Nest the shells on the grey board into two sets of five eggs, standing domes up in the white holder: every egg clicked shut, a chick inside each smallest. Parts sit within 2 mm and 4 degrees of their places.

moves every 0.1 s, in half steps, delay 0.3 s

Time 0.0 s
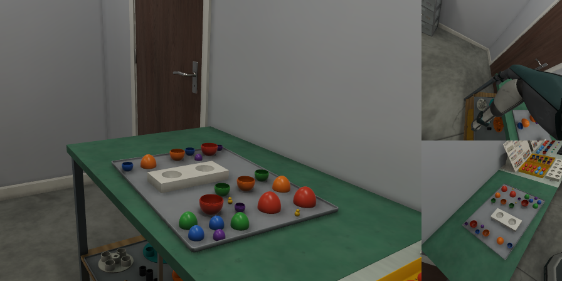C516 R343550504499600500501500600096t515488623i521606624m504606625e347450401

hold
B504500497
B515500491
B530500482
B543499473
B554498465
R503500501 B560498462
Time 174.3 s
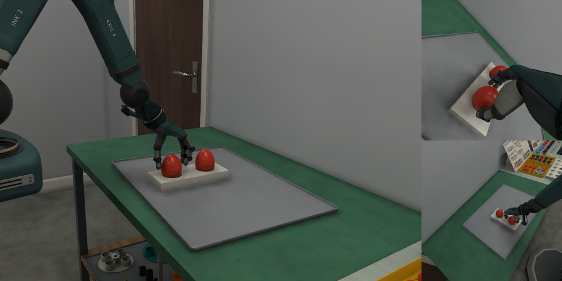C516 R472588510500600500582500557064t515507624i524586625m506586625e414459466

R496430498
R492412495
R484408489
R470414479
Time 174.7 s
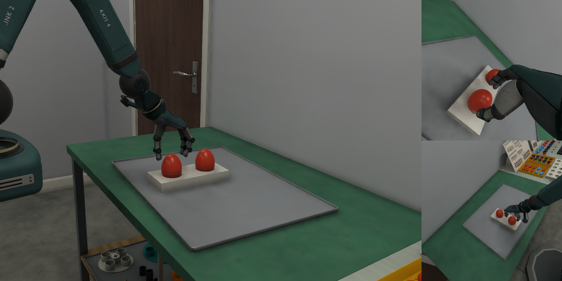C516 R472578510500600500582500557063t515507624i524586625m506586625e407455460

R460440471
R456472466
R460496471
R474504481
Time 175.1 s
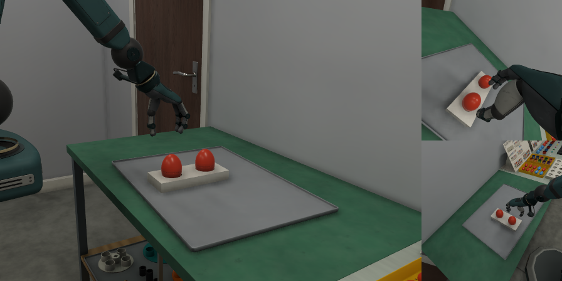C516 R466561506501600500582499557063t515507624i524586625m506586625e390450449

R486504490
hold
R499502498500502500500
hold
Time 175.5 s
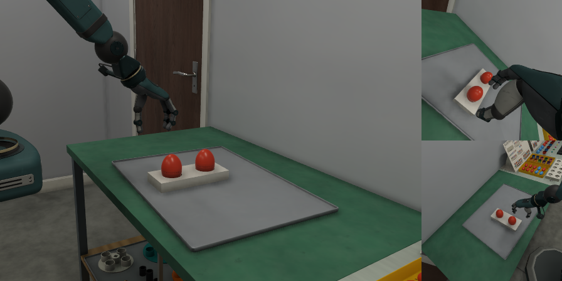C516 R460561502500600500582500557063t515507624i524586625m506586625e384450445

R500500500500500500500
hold
hold
hold
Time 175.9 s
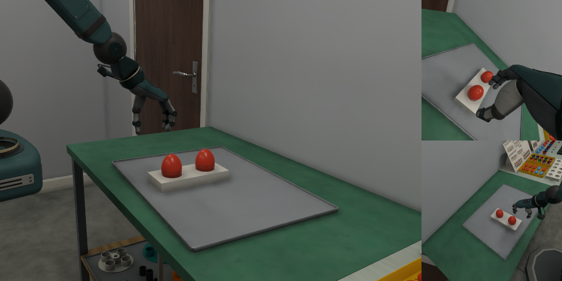C516 R460561501500600500582500557063t515507624i524586625m506586625e384450445

hold
hold
hold
hold
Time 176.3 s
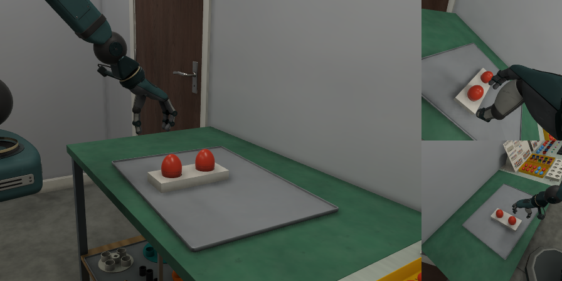C516 R460561502500600500582500557063t515507624i524586625m506586625e384450445

hold
hold
hold
hold
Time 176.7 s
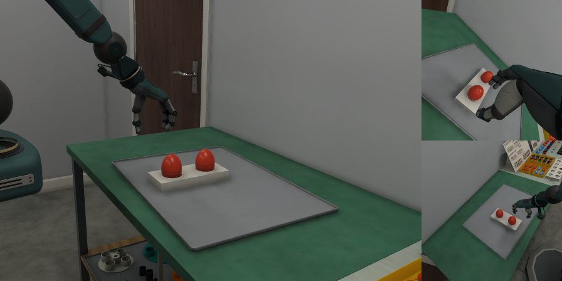C516 R460561502500600500582500557063t515507624i524586625m506586625e384450445

done
